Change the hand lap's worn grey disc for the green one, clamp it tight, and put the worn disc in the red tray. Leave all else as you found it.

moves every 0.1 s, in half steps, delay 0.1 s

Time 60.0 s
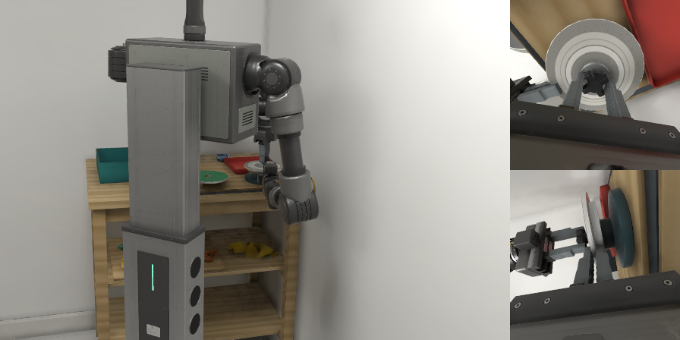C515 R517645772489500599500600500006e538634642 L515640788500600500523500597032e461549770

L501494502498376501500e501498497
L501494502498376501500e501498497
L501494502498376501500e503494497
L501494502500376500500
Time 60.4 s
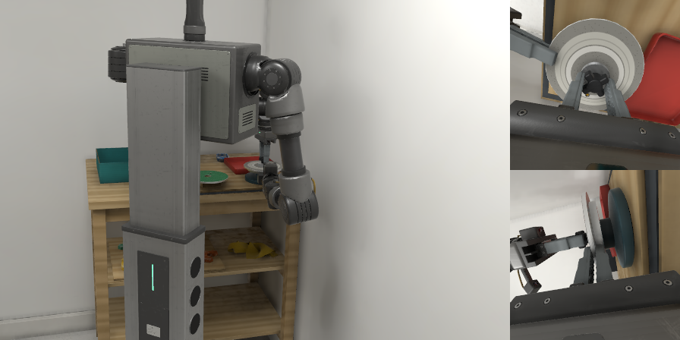C515 R517645772489500599500600500006e538634642 L515639788500600500446500584032e461549770

L501492502499384498500
L501492502499422498500
hold
hold
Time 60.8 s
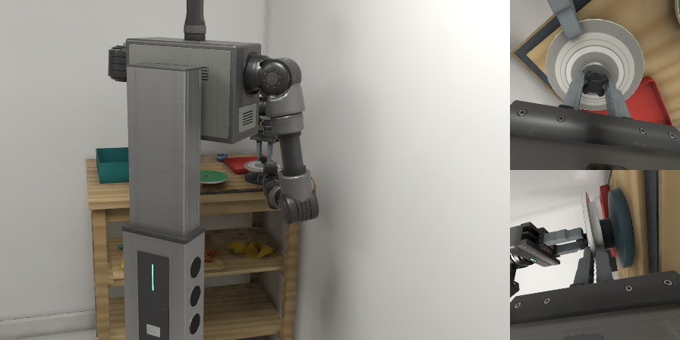C515 R517645772489500599500600500006e538634642 L515639788500600500411500545032e460551770

L501494502499498498500
hold
hold
hold
R499498498
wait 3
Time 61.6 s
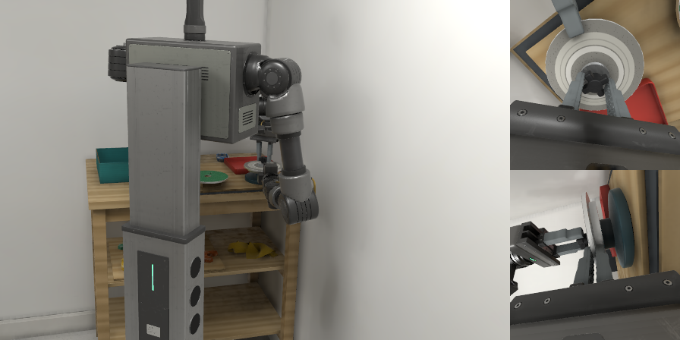C515 R517645772489500599500600500006e538634642 L515639788500600500410500544032e461552770

L501494502499500498520
hold
L501494502
hold
L502500499500524500500e504488499
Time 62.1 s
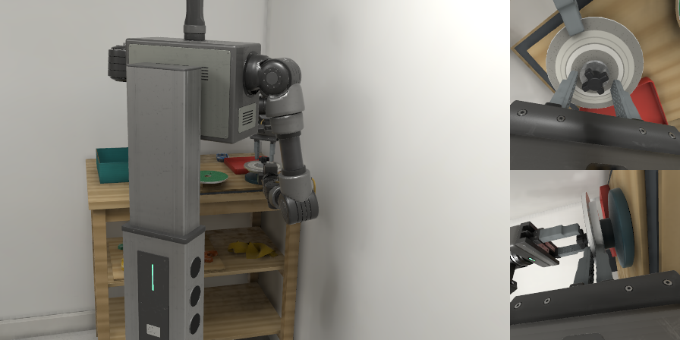C515 R517645772489500599500600500006e538634642 L515639789500600500410500544052e460551770

L500500500500566500500
L499500498500602500500
L499498498500616500500
L499500498500618500500
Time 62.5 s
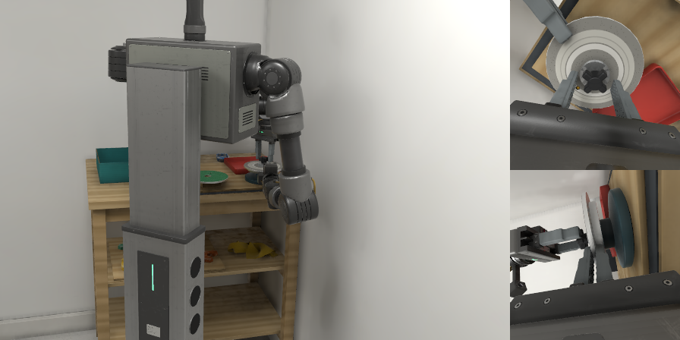C515 R517645772489500599500600500006e538634642 L515639789500600500439500579052e461547770

L500500500500618500500
L500500500500620500500
L500500500500618500500
L500500500500620500500e503486497
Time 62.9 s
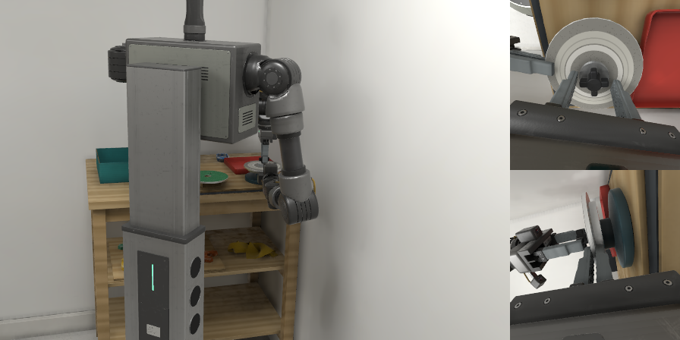C515 R517645772489500599500600500006e538634642 L515639789500600500512500599052e462543769

Re497502499 L498500501500618500500e500494500
L500498500499618498500e499500503
L500498500499620498500e498498501
L499504498500620500500e501504497
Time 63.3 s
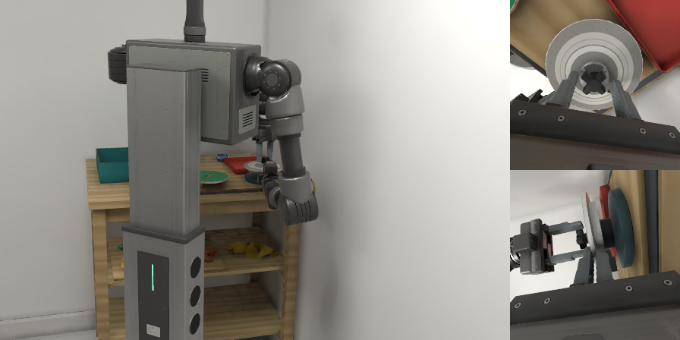C515 R517645772489500599500600500006e538634642 L515639789500600499578500562052e462543769

Re500500500 L500500500502620499500e500500500
L500498500502618499500e498498501
L498498501500618500500e500498500
L497502499500620500500e501502502
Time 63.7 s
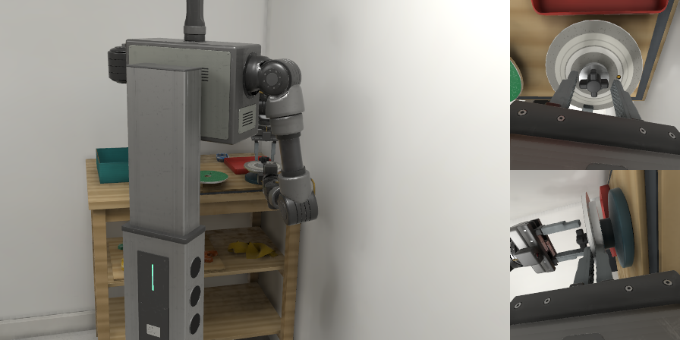C515 R517645772489500599500600500006e538634642 L515639789500600500599500488052e462543769

L500500500500620500500e499502498
L500500500499620498500e497500503
L500500500500620500500e500500500
L500500500500618500500e499498498
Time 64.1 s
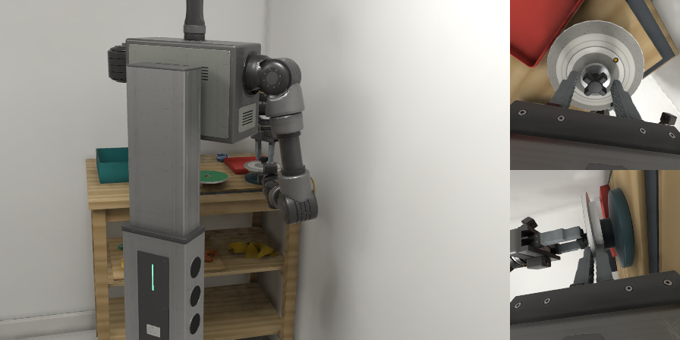C515 R517645772489500599500600500006e537633642 L515639789500600500562500421052e462543769

L500500500500618500500e502500499
L500498500500620500500e497498499
L500500500500620500500e500500500
L500500500500620500500e500504500
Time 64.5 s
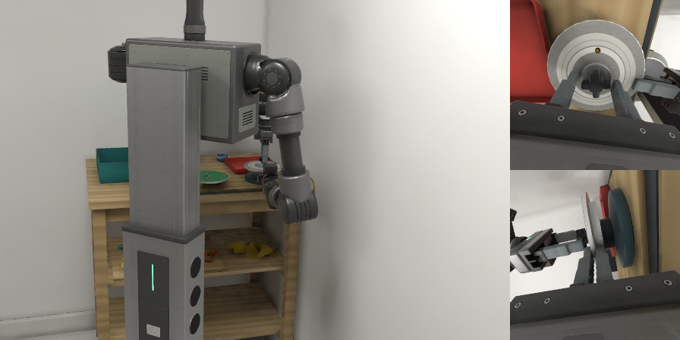C515 R517645772489500599500600500006e538634642 L515639789500600500488500401052e462542769

L499500498500620500500
L499500498500618500500e500496500
L499500498500618500500
L499500498498594501500
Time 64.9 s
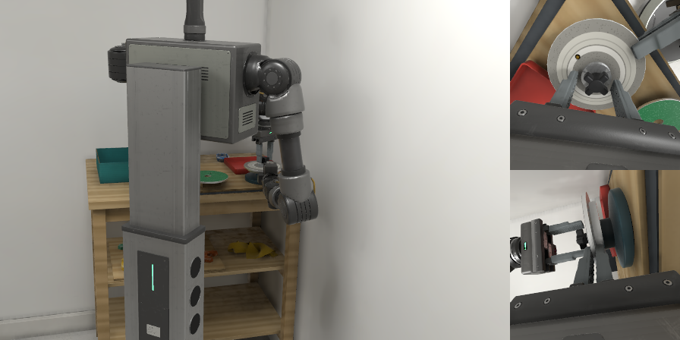C515 R517645772489500599500600500006e538634642 L515639789500600501421500438052e462542769

L500498500500554500500
hold
L500500500
hold
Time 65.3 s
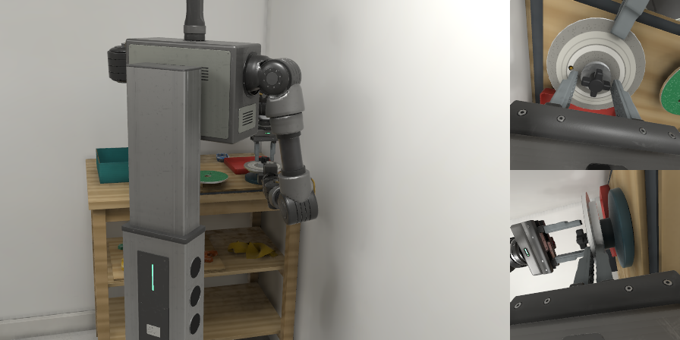C515 R517645772489500599500600500006e538634642 L515639789500600501405500468052e463540768

L500500500498500501500
hold
L499500498500500500460
L497500499502500499460
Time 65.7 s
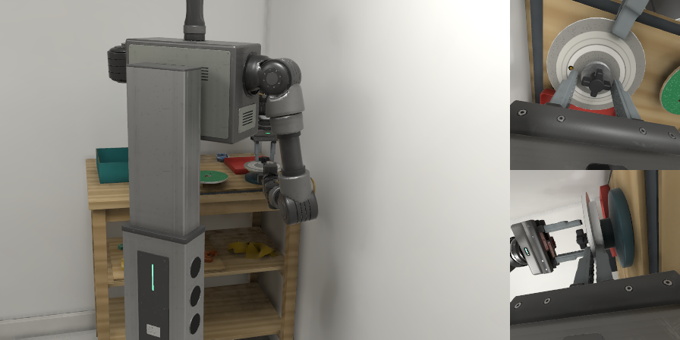C515 R517645772489500599500600500006e538634642 L515639789500600500405500468052e463540768

L498500501500500500460
L500498500500500500460
L502498499500500500490
L502498499500500500490
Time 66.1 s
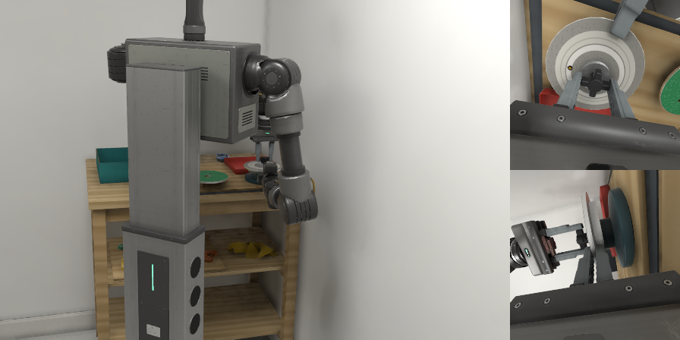C515 R517645772489500599500600500006e537634642 L515639789500600500405500468041e463540768

L502498499500476500490
L503498501500434500500
L503498501500398500500
L503498501500384500500
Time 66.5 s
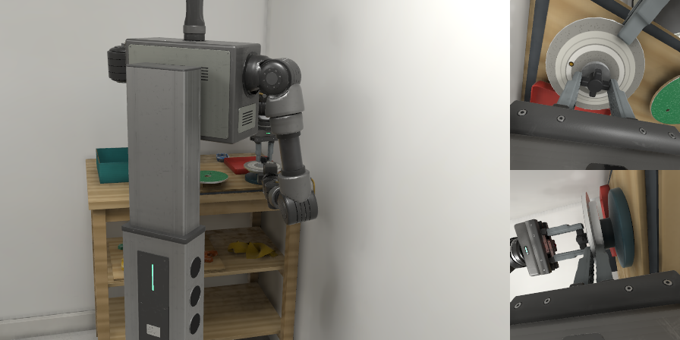C515 R517645772489500599500600500006e537634642 L515639789500600500422500437041e462542769

L503498501500380500500
L503498501500378500500
L503498501500378500500
L503496501500380500500
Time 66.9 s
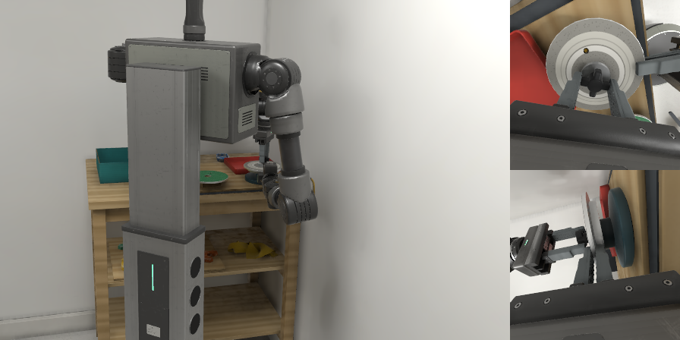C515 R517645772489500599500600500006e537634642 L515639788500600500489500401041e461547770

L503496503500380500500e497514497
L503496503500378500500e501504497
L503496503500378500500e504496499
L503496503500380500500
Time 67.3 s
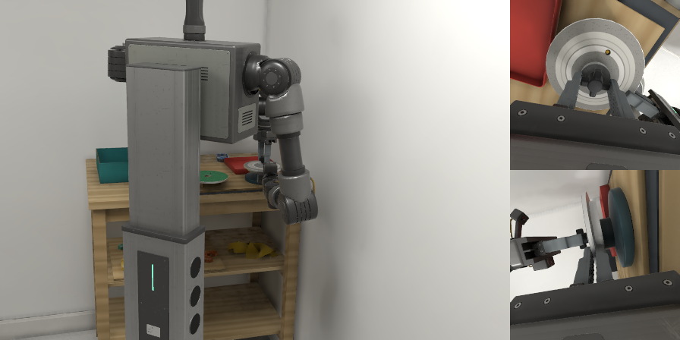C515 R517645772489500599500600500006e538634642 L515639788500600500562500422041e461549770

L503496503500380500500e502498499
L501496504500378500500e502496499
L501496504500378500500e504492501
L501496504500378500500e503494501
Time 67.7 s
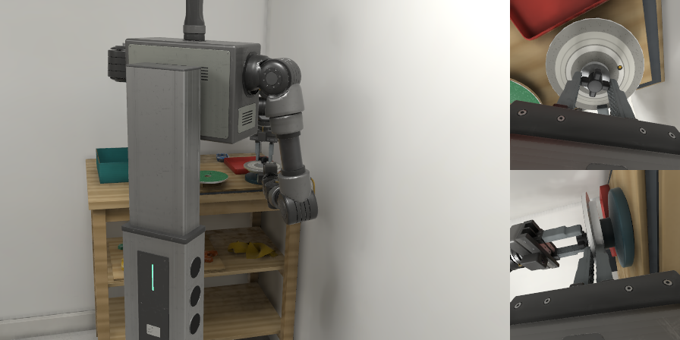C515 R517645772489500599500600500006e537633642 L515639788500600500599500488041e461549770

L501494504500378500500
L501494504500378500500e502498499
L501494504500378500500e502496499
L499494504500380500500e503492501
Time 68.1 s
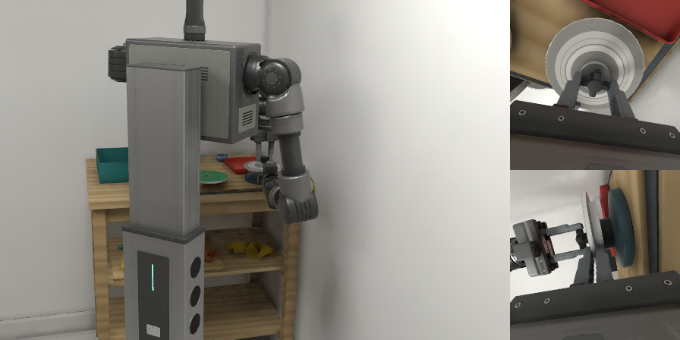C515 R517645772489500599500600500006e538634642 L515639788500600500578500562041e461549770

L499494504500378500500e503496501
L499494504498380501500e504498499
L499494503498378501500e499498498
L499494503498378501500e502496499
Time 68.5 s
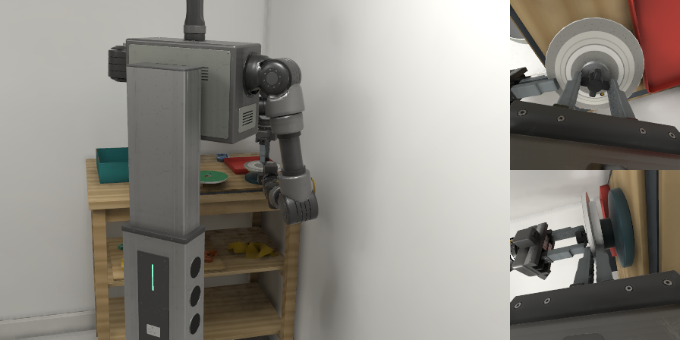C515 R517645772489500599500600500006e538634642 L515639788500600500512500599041e461549770

L499494503498378501500e497492499
L499492503498378501500e502494499
L499492503498378501500e499498498
L501492502500378500500e499508498
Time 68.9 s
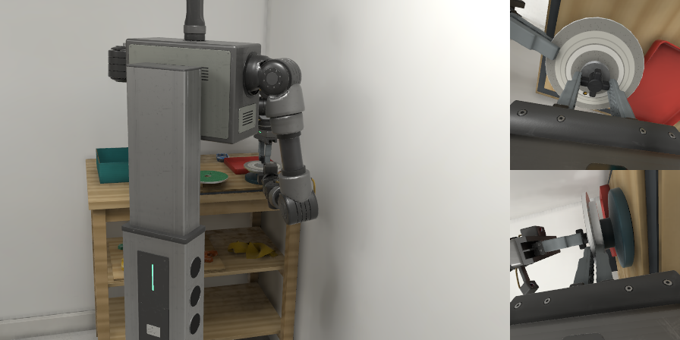C515 R517645772489500599500600500006e538634642 L515639789500600500438500578041e461549770

L500492500500402500500e502510499
L500492500500444500500
hold
hold
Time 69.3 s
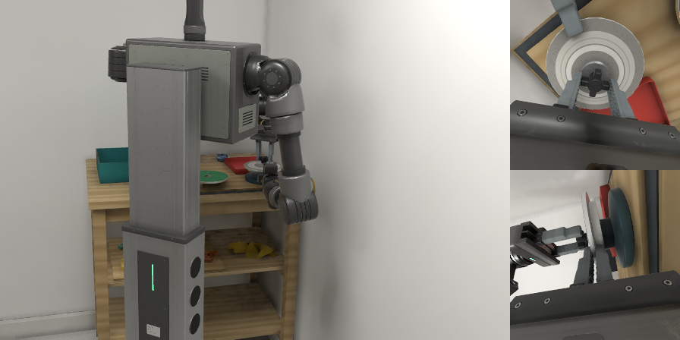C515 R517645772489500599500600500006e538634642 L515639789500600500410500544041e461551770

hold
L500492500500500500511
hold
hold
hold
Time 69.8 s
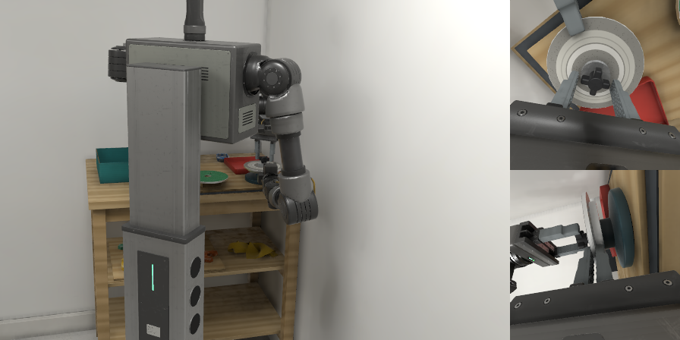C515 R517645772489500599500600500006e538634642 L515638789500600501410500544052e461550770

L500502500498522501500
L500502500500564500500
L500500500500600500500
L497500499500618500500
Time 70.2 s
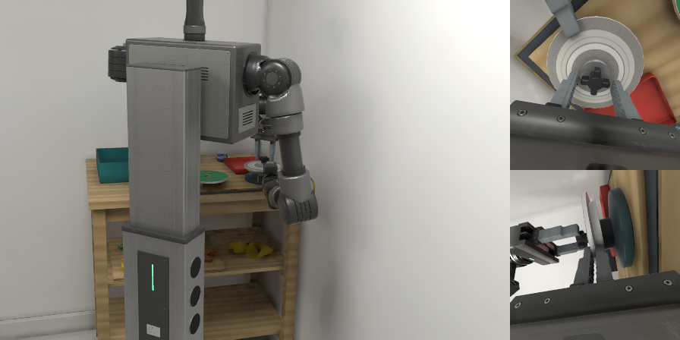C515 R517645772489500599500600500006e538634642 L515639789500600500424500565052e461549770

L497500499500620500500e501472502
L499500498500620500500
L500498500500620500500
L500498500500620500500
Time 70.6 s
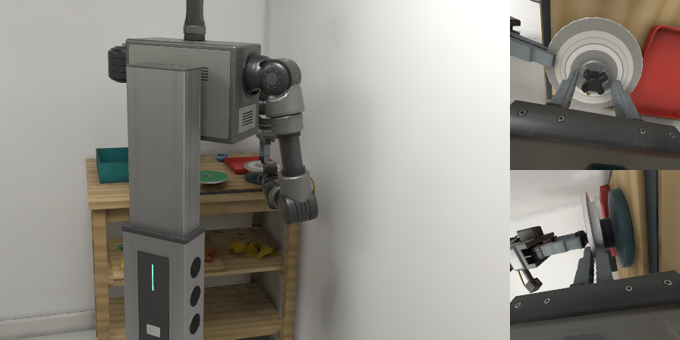C515 R517645772489500599500600500006e538634642 L515639789500600500492500600052e462544769

L500500500500618500500e504490499
L500500500500618500500
L500500500500620500500e503502501
L500500500500620500500
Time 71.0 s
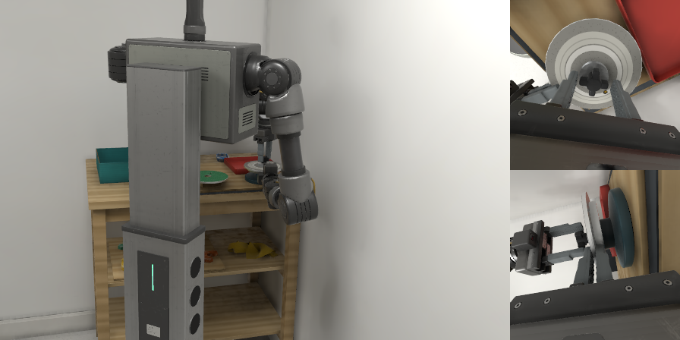C515 R517645772489500599500600500006e538634642 L515639789500600500565500576052e462542769

L497500499500618500500e499502504
L500500500500618500500e500506500
L499500498500618500500
L500500500500620500500e497504499
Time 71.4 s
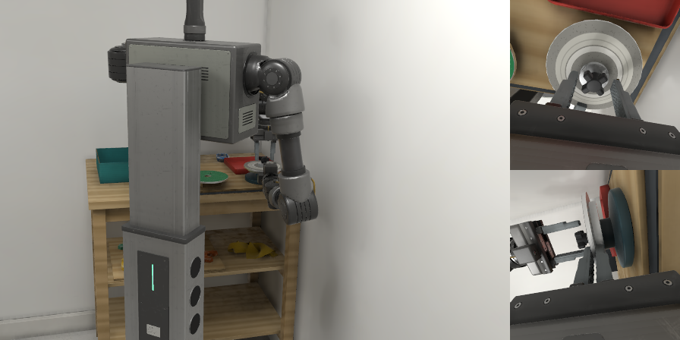C515 R517645772489500599500600500006e538634642 L515639789500600500600500508052e462542769

L500498500500620500500
L498500501500620500500e499506504
L500500500500620500500
L497502499500618500500e497504503
